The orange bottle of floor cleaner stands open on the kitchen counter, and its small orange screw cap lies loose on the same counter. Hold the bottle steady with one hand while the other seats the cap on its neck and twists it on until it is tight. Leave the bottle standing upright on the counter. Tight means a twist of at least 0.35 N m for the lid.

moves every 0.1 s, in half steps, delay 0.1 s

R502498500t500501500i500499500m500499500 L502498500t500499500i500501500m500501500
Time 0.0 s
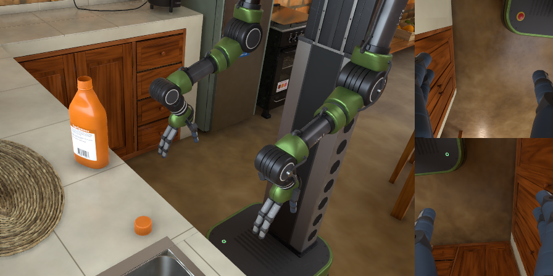C533 R494688527500600500424500435126t500425646i512574647m488574647e540599568 L566688443500600500576500565126t500575645i512426647m488426647e613599484

R495494494494504499500t500503501i500498501m500498501 L492494499498492502500t500491500i500509500m500509500
R485486483484508499500t500509503i500493502m500493502 L478488498495482508500t500488500i500512500m500512500
R471472467472516500500t500504501i500497501m500497501 L454476494493466513500t500489500i500511500m500511500
R458458454458524498500t500508503i500493502m500493502 L433462488490450517500t500489500i500511500m500511500
R448446447450530498500t500496498i500503499m500503499 L415446481490436521500t500489500i500511500m500511500
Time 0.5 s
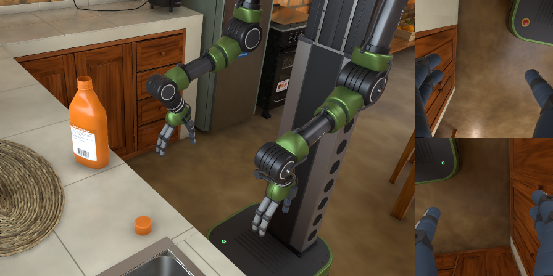C533 R491685523500600490421494439121t500431647i512569648m488569648e540599568 L561686442496600497567505574108t500563646i512438647m488438647e613599484

R442438445444534497500i500503498m500503498 L408432474490430523500t500489500i500511500m500511500
R441432445444534497500 L404424468490428523500t500489500i500511500m500511500
R441428445442534495500 L405416464492428521500t500489500i500511500m500511500
R440424447442534495500 L403412462494428522500t500489500i500511500m500511500
R440422447442534495500i500501500m500501500 L399408457496428522500t500491500i500507500m500507500
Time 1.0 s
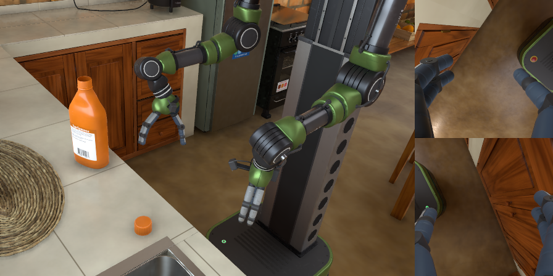C533 R479672511497589454409479465126t500427646i512571646m488571646e539599569 L541671436486598484522519596075t500547646i512454647m488454647e611598483

R440418449442534495500 L398408453498428522500t500498500i500503500m500503500
R440416451442534493500 L394408449500428522500t500493499i500506499m500506499
R440412453442534493500 L390412444502428522500t500500499i500501500m500501500
R440408453440532493500 L385418440504428520500
R440406453440532493500 L381426438506428521500t500502500
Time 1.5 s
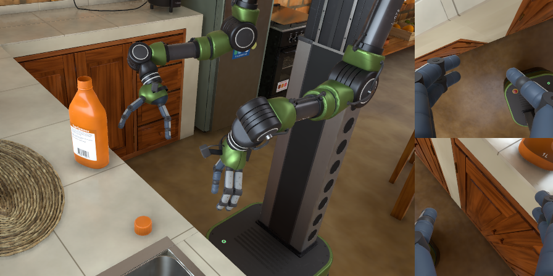C533 R466655499486564425403476498126t500427646i512572646m488572646e537598570 L519653425482595475469519593061t500539645i512461646m488461646e604597477

R440404453440532493500 L377434433506430521500
R440404453440532493500 L373444431506432523500
R440402455440532493500 L372454427506436523500
R443408459444530493500 L378462427504442520500
R451416464450528494500 L389470432503448516500
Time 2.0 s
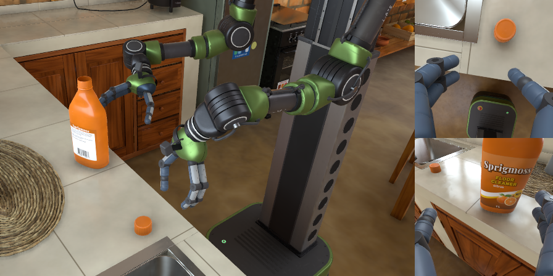C533 R453634488469530410405487528126t500427646i512572647m488572646e534598569 L493641410482594471427507568063t500541645i512460647m488460647e588591467

R461432469460524495500 L410478446501458514500
R470448475468518495500 L431486458499468512500
R481464484480512498500 L458492472499480508500
L479496484
L494498496498496502500
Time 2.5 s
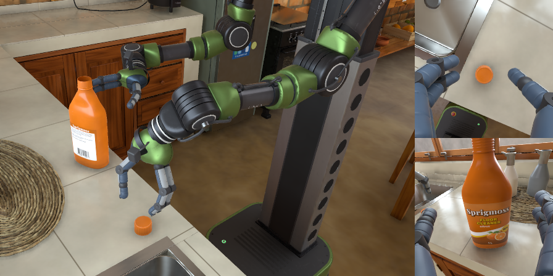C533 R445622483457510410410499543126t500427646i512572647m488572646e533598568 L477637400483593468412500547063t500541645i512460647m488460647e574582459

R502498500498502500500
hold
hold
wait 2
R504496500 L504498500
R506496501
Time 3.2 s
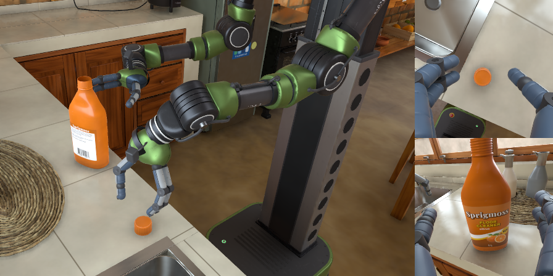C533 R445622482456509411410500544126t500427646i512572646m488572646e533598568 L476637399483593466411500546063t500541645i512460647m488460647e574581459

hold
hold
hold
R502500502 L504498502t500499500i500501500m500501500
R500514504 L505506510t500497500i500503500m500503500
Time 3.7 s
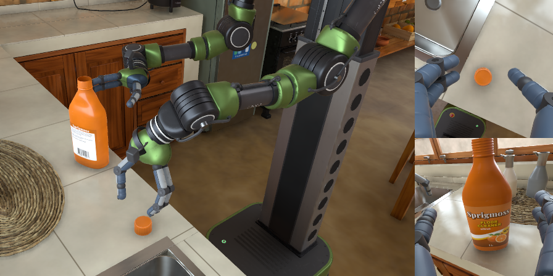C533 R445621482456509411410500544126t500427646i512572646m488572646e533598569 L477637399483593466411500546063t500541645i512460647m488460647e574581459

R496532504 L506518519500502500500t500486498i500511498m500511498
R485546485500498500500 L508538527t500496500i500503500m500503500
R473552462 L508554529500504500500t500485497i500512498m500512498
R467540441 L508568525t500505501i500497501m500497501
R466528433500498500500t500504500i500496500m500496500 L507574517t500502501i500500501m500500501
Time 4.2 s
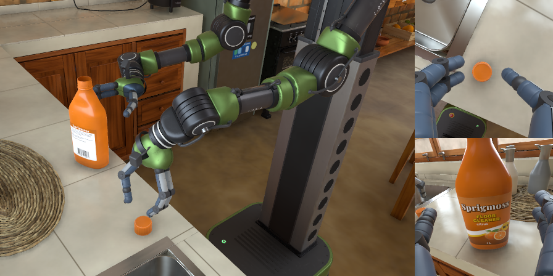C533 R442629479457508410410500543126t500427646i512572647m488572646e528597567 L477644404482593467412500547043t500529644i512469646m488469646e575583461

R469514435t500505501i500496501m500496501 L505568510502502500500i500497501m500497501
R477506444t500514504i500489503m500489503 L504556504t500496501i500505500m500505500
R484502456t500504500i500496500m500496500 L504540502t500495500
R489500469m500497499 L504528502t500495500
R494498481t500498497i500500498m500500498 L504516502t500495500i500505500m500505500
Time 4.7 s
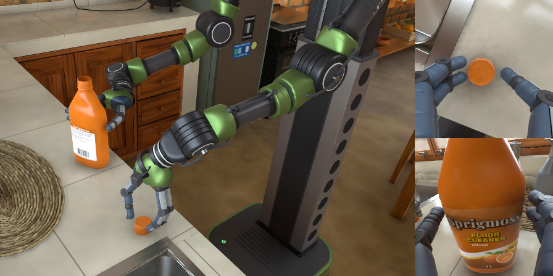C533 R436632467458508410409500542110t500437648i512564648m488564648e516593559 L478656405482593468412500548042t500530646i512471647m488471647e574582460

Rt500501499i500498499m500498499 Lt500495500i500505500m500505500
Rt500503499i500497499m500496499 Lt500495500i500505500m500505500
Rt500505500i500496500m500495500 Lt500498500i500505500m500505500
Ri500495500m500495500 Lt500494498i500505499m500505499
Rt500505500i500495500m500494500 Lt500481493i500514496m500514496
Rt500505500i500495500 Lt500469486i500522491m500523491
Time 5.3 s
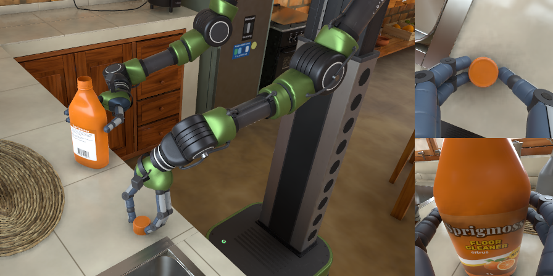C533 R435632465458508410409500542103t500439646i512560647m488559646e514592558 L478658405482593468412500548033t500526646i512476647m488475647e573581460

Rt500505500i500495500m500495500 Lt500467484i500525490m500526490
Rt500505500i500495500m500499500 Li500526490m500527490
Rt500499500i500495500 Lm500527489
Rt500511501i500492501m500491501 Lt500470486i500526490
Rt500525500i500482501m500479501
Rt500540495i500471499m500469498
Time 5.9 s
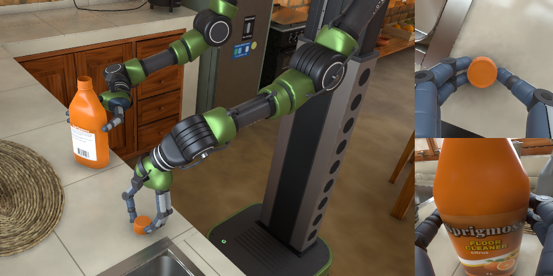C533 R435632465458508410409500542094t500444646i512554646m488555646e514592558 L478658405482593468412500548029t500523644i512476646m488476646e573581460

Rt500539495i500471499 L504494502
Rt500539495i500469498m500468498 L504476504
L503452508498498502500
L500418520498494504500
L501394536498492504500
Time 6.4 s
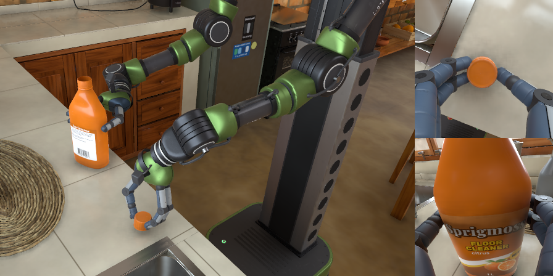C533 R436632465458509410409500542091t500446645i512554647m488554647e514592558 L478654406482593467412500548029t500523644i512476646m488476646e574582461

L497380554497490506500
L496382570497488506500
L493388582497486506500
L490394591497486506500
L483402599497488506500
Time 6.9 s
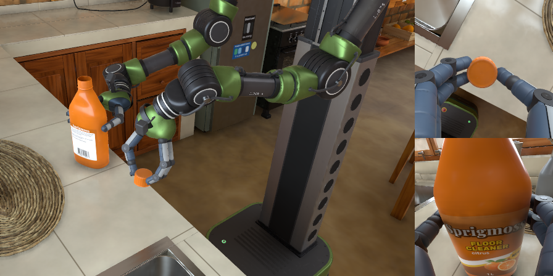C533 R436632465458508410409500542091t500446645i512554647m488554647e514592558 L477631418481591464409497541029t500523644i512477646m488476646e580588469

L479408605498488504500
L473414608497488506500
L469420610497488506500
L462426611497488506500
L456432613497488506500
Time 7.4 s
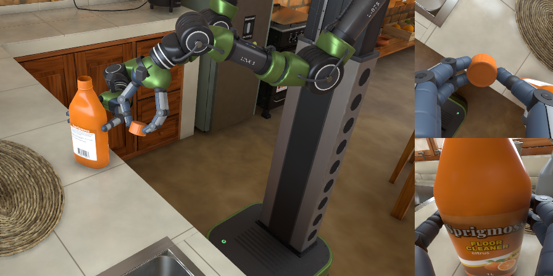C533 R436632465458508410409500542091t500446645i512554647m488554647e514592558 L471613439480590461406494533029t500522644i512476646m488476646e579589478

L448436614497486506500
L442442613497486506500
L436446611497486508500t500471487i500527489
L431450606497486508500
R502498502 L432454595497484510500
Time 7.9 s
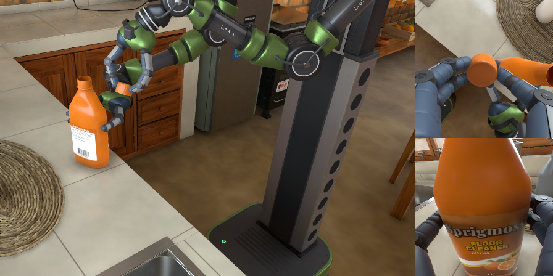C533 R435632465458508410409500542091t500446645i512554647m488554647e514592558 L460601460481588457404491525029t500522644i512476647m488476646e569584486

L435458579497484510500
L447464554495484510500
L461468533495486508500
L479478514497490506500
hold
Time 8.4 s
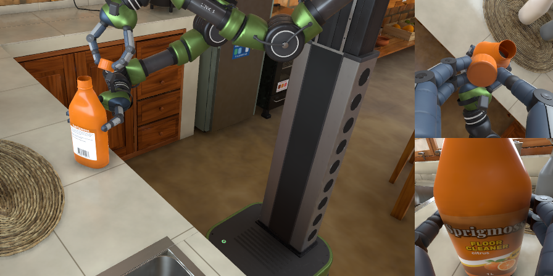C533 R435632465458508410409501542091t500446645i512554647m488554647e514592558 L447593475481586452402485513029t500522644i512477646m488477646e557576494

hold
hold
hold
L497500494510502499500
L487502487518504498500
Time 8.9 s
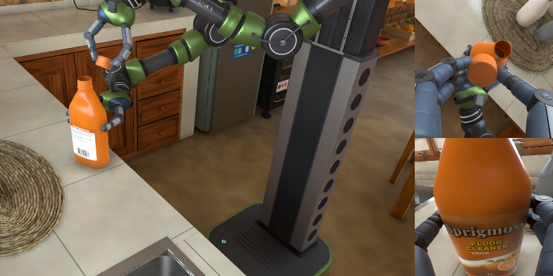C533 R435632465458508410409500542091t500446645i512554647m488554647e514592558 L446592475480586452402484512029t500522644i512477646m488477646e556575494

L478504476530504497500
L472506472537506495500
L471508469541506493500
L472508470539506495500
L476512474528504496500
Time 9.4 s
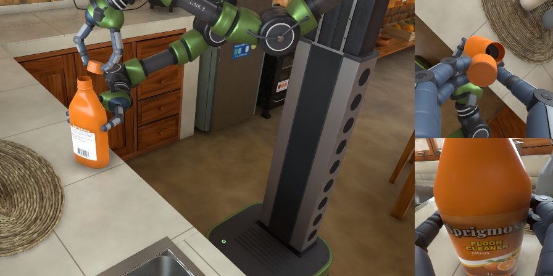C533 R435632465458508410409500542091t500446645i512554647m488554647e514592558 L440594471482595473402485512029t500522644i512477646m488477646e551570488

L482514478
L485512485
L489508487
L489502489
L491498491502500500500
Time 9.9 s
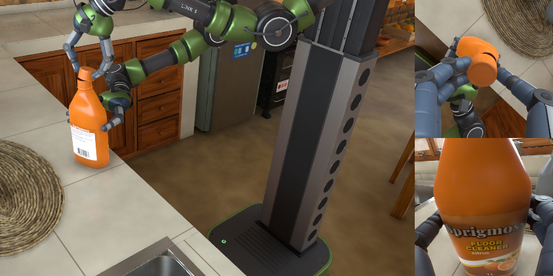C533 R435632465458508410409500542091t500446645i512554647m488554647e514592558 L436597467483597483402485511029t500522644i512477646m488477646e547565483

L493498491504500494500
L493500491511500489500
L495498492516500481500
L495500492520500478500
L497500494522500476500
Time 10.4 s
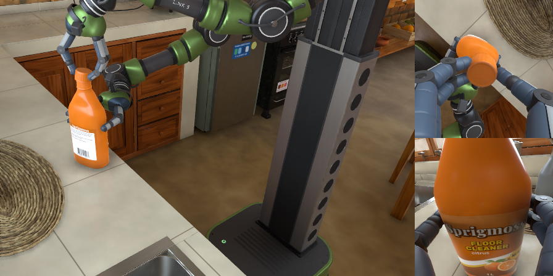C533 R435632465458508410409501542091t500446645i512554647m488554647e514592558 L434597465490599489401492511029t500522644i512476646m488476646e543560481

L498500496520500478500
L500500498513500485500
L502498498
hold
hold
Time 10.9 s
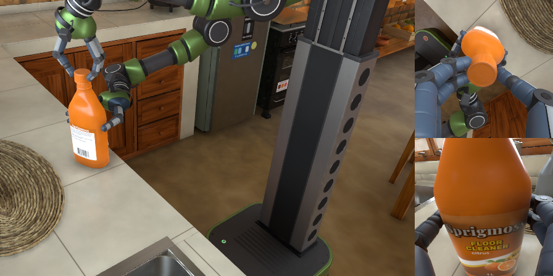C533 R435632465458508410409501542091t500446645i512554647m488554647e514592558 L434598465502600499401502510029t500522644i512476646m488476646e536547477

Lt500472488i500528488m500527489
hold
L504500500
L506504503
L506508503
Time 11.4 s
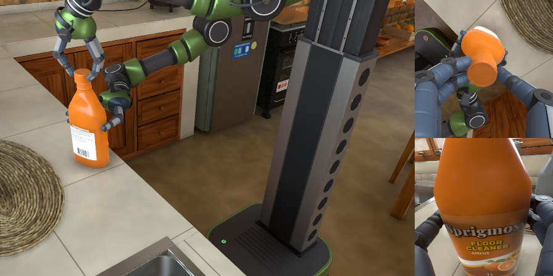C533 R435632465458508410409501542091t500446645i512554647m488554647e514592558 L434598465502600499401502510029t500523644i512477646m488477646e536546477

L506512503
L506514501
L506514501
L504514500
L504512500
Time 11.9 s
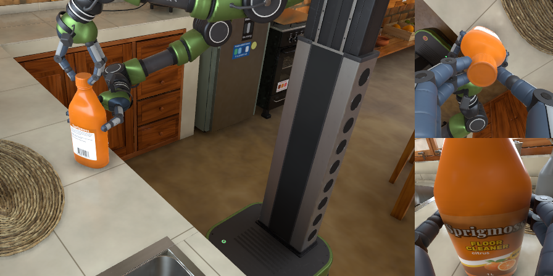C533 R435632465458508410409500542091t500446645i512554647m488554647e514592558 L434601465502600499401503510029t500523644i512477646m488477646e536547477

L504512500
R502498500 L504498500
hold
hold
hold
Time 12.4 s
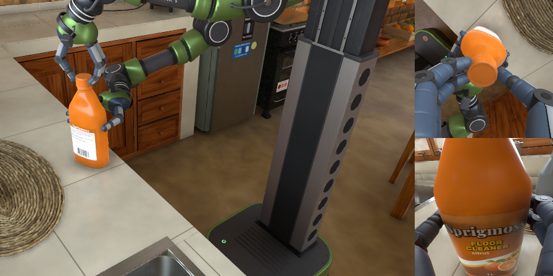C533 R435632465458508410409500542091t500447645i512554647m488554647e514592557 L434601465502600499401502510029t500523644i512477646m488477646e536547477

hold
hold
L502498500502514500500
L502498500502530500500
L504498500500550500500
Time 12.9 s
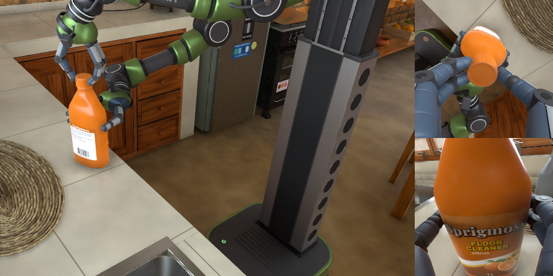C533 R435632465458508410409500542091t500447645i512554647m488554647e514592558 L434601465503600499401503514029t500523644i512477646m488477646e536547477

L504498502500562502500
L504498502500560502500
L504498500502550502500t500478492i500521492m500520493
L504498500502534500500t500492498i500507498m500507498
L504498500502520500500t500501500i500499500m500499500
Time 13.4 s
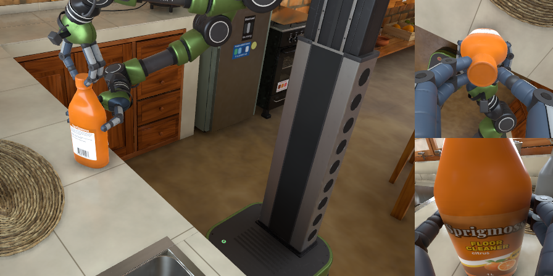C533 R435632465458508410410501543091t500447645i512554647m488554647e514592558 L434601465502600498413503550029t500523645i512477646m488477646e534541474

L504498500500510500500t500502500i500498500m500498500
L506500501498502502500t500503500i500498500m500497500
L506500503488486503500t500504500i500497500m500497500
L506500504475468506500t500506500i500495500m500496500
L505500506467446511500m500496500
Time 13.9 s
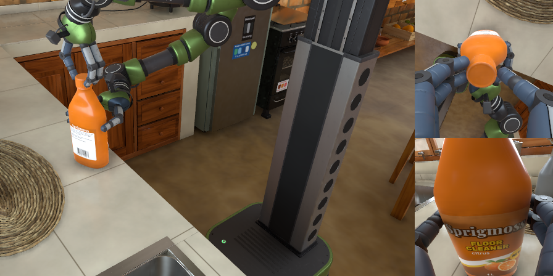C533 R435632465458509410409500542091t500447645i512554647m488554647e514592558 L434601465502600495414504551038t500527645i512473646m488472646e533540474

L505500506464434517500t500497501i500504500m500503500
L505500506462436521500t500496501i500505500
L504500504464446521500
L502498504473466516500t500495500i500499500m500504500
L502498502485486509500t500495500i500499500m500500501
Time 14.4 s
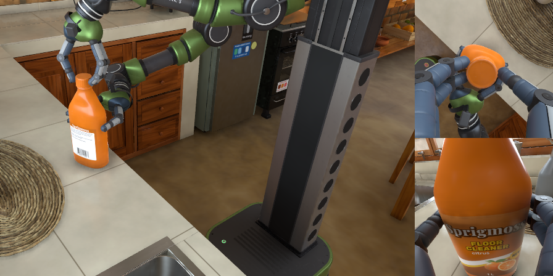C533 R435632465458508410409500543091t500447645i512554647m488554647e514592558 L434601466498596471401502512036t500526646i512474647m488473646e539554484

L504500502494514503500t500494500m500499500
L506500499498542500500t500495498i500506499m500505499
L508500499500570500500t500483493i500516496m500517495
L510500499500592500500t500472486i500526491m500526491
L510498499500604502500t500469484i500527490m500527490
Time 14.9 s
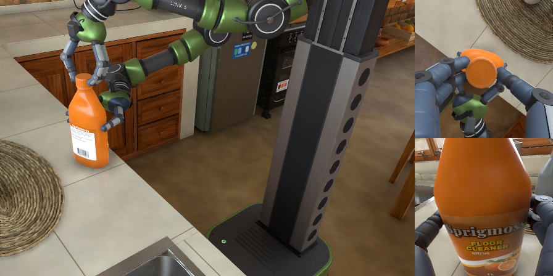C533 R435632465458508410409500543091t500447645i512554647m488554647e514592558 L434601466489594468406501533031t500522645i512475647m488474646e542559485

L508498499502608502500t500469484m500527490
L508498497502610502500
L508498497502612502500
L506498495502612502500
L506496495504608502500
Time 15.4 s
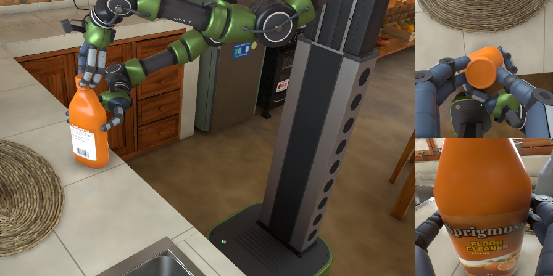C533 R435632465458508410410500543091t500447645i512554647m488554647e514592558 L435602466470594484455501590029t500521644i512475646m488475646e545561476

L506496495504594500500
L504496496504574500500t500477489i500520493m500521493
L506496499502550500500t500492497i500507498m500507498
L506496501502528500500t500501500i500499500m500499500
Lt500502500i500498500m500498500
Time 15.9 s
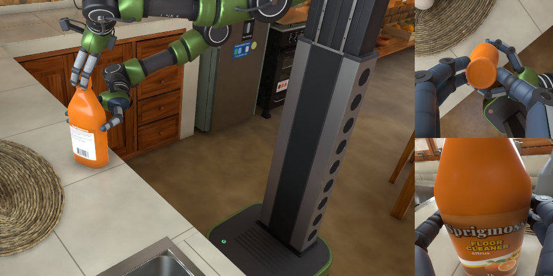C533 R435632465458509410410500543091t500447645i512554647m488554647e514592558 L435602465466594504510500599031t500523644i512475646m488474646e537545468

R506498501 L506496501500502498500t500502500i500497500m500497500
L506498499500482498500t500503500i500496500m500496500
L506498501500458498500t500506500i500496500m500495500
L506500503500430500500t500507500i500498500
L503498506500408500500i500499500m500499500
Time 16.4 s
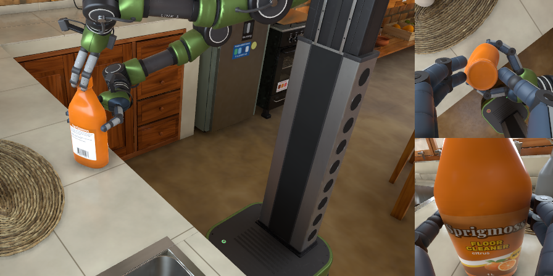C533 R435632465458508410410500543091t500447645i512554647m488554647e514592558 L435602465466594500500499600041t500528645i512470646m488469646e537545469

L503498506500396500500t500502501
L501496506500392500500
L501496506500390502500
L500496504498390502500
L498498504498390502500
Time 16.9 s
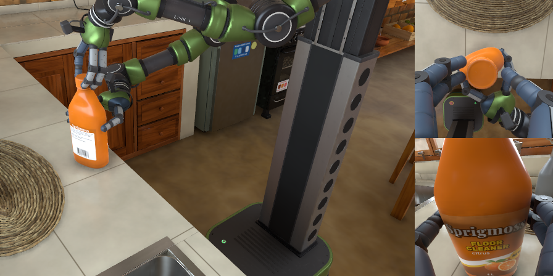C533 R435632465458508410409500543091t500447645i512554647m488554647e514592558 L435602466476595478433500574045t500532646i512470646m488469646e545561477

L498498502498394502500t500496500i500504500m500503501
L498496502498408502500t500495500i500505500m500504501
L498496502498428502500t500495500m500504500
L500496500498454502500t500495500i500505500m500505500
Lt500495500i500499500m500506500
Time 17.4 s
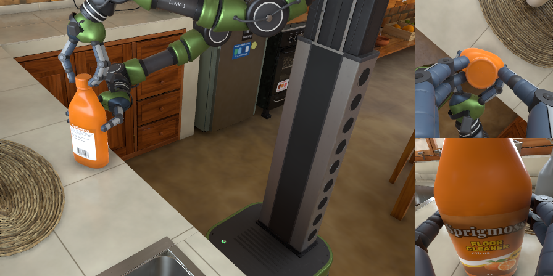C533 R435632465458508410410500543090t500447645i512554647m488554647e514592558 L434602466494594467402500517037t500527646i512473647m488472647e542558485

Lt500495500m500501500
Lt500497500i500499500
Lt500488496i500512497m500511497
Lt500477490i500522493m500522493
Lt500468483i500529489m500530489
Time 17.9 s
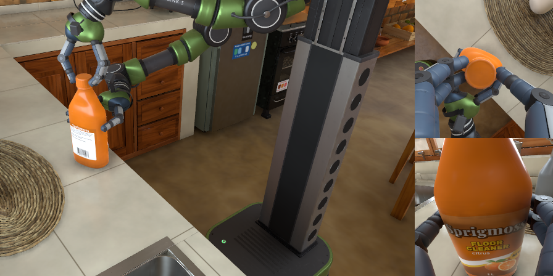C533 R435632465458508410409500542090t500447645i512554647m488554647e514592558 L434602466496594466401500511032t500522645i512474647m488472647e540556486

hold
L506496501500510500500
L506496501500530500500
L508496501500556500500
L510496499500580500500
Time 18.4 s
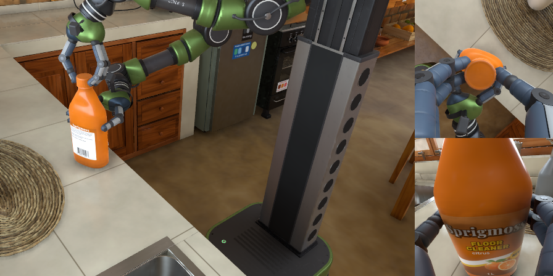C533 R435632466458508410409500542090t500447645i512554647m488554647e515592558 L434602466494594467402500520030t500521644i512475646m488473647e541557486

L510496499502596502500
L510498497502606502500
L508498497502608502500
L508498497502610502500
L508496497502610502500
